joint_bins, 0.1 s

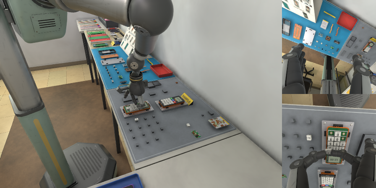R joints 72 77 -114 126 -57 -27 54, 296 -359 46, 1 -1 -100, 22 98 -1, 10, tips 0 -16 129, 23 95 136, 0 12 130, -23 95 135. L joints 130 4 -125 74 -72 47 -115, 595 52 430, 0 0 -100, 0 -100 0, 126, tips 0 76 145, 23 -74 147, 0 -74 147, -23 -74 147. Torso joints 882. Base. Camera -113 -866 557, 54 63 -56, 76 -65 0

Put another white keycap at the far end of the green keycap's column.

123 120 127 134 127 117 148 14 128 128 128 128 128 128 128 128 128 128 128 128 128 128 128 128 128 128 128 255 128 128 128 128 128 128 128 128 128 128 128 128 128 128 128 128
